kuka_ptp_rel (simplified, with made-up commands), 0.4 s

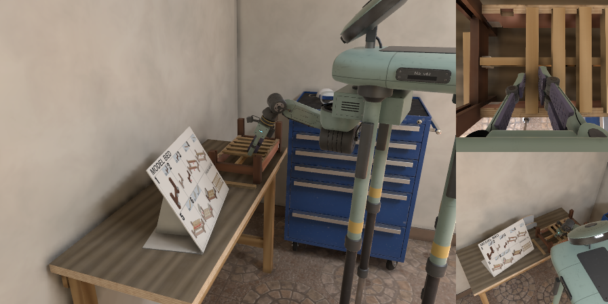R joints 86 74 -72 137 -103 93 33, 628 -97 95, 42 9 -90, 22 -98 0, 23. Torso joints 620. Base. Camera -107 1187 660, 52 -77 -36, -83 -55 -2

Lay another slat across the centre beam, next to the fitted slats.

PTP_REL {A1 0.15, A2 -0.09, A3 0.08, A4 0.12, A5 -0.04, A6 -0.12, A7 -0.15}
GRIP(37.9)
